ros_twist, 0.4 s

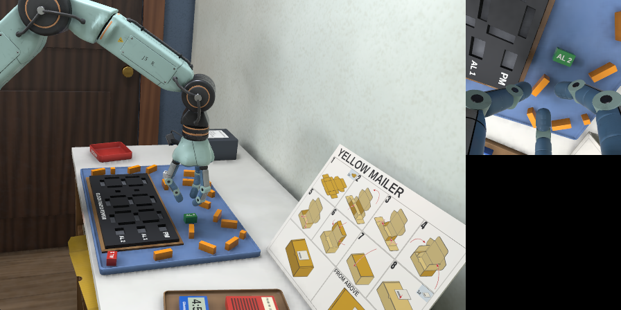R 527 -70 952, -1 0 -100, 100 8 -1, 30, tips 0 -23 147, 20 11 147, -20 11 147. Base. Camera 417 -1121 1463, 18 92 -35, 98 -15 10

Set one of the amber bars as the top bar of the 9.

twist: {linear: {x: 0.021, y: -0.046, z: -0.043}, angular: {x: 0.01, y: 0.01, z: -0.30}}
gripper: {position: 0.030}
thumb: {thumb_x: 0.000, thumb_y: 0.000, thumb_z: 0.000}
index: {index_x: 0.000, index_y: 0.000, index_z: 0.000}
middle: {middle_x: 0.000, middle_y: 0.000, middle_z: 0.000}
cmd_vel: {linear: {x: 0.000, y: 0.000}, angular: {z: 0.000}}
